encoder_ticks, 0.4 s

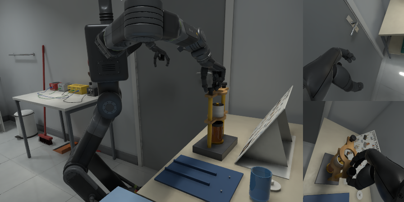R joints 123 74 -128 127 72 -48 36, 400 -264 308, 0 -1 -100, 92 40 -1, 34, tips 15 22 124, 24 71 125, 6 72 126, -10 40 66, -21 39 60. L joints -20 63 45 132 66 -89 26, 324 426 345, 0 0 -100, -100 -10 0, 70, tips 15 -4 124, 24 -89 126, 6 -90 126, -10 -40 66, -22 -39 59. Torso joints 379. Base. Camera 41 -1089 503, 12 96 -27, 99 -14 -5
3448,2891,587,3497,2864,1500,2459,34,15,22,124,24,71,125,6,72,126,-10,40,66,-21,39,60,1819,2770,2555,3546,2800,1033,2341,70,15,-4,124,24,-89,126,6,-90,126,-10,-40,66,-22,-39,59,379,0,0,2048

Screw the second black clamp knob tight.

3293,2892,753,3346,3286,1487,1733,35,14,22,125,24,72,125,6,72,126,-10,41,65,-21,39,60,1819,2770,2555,3546,2800,1032,2342,71,15,-4,124,24,-89,126,6,-90,126,-10,-40,65,-21,-39,59,379,0,0,2048
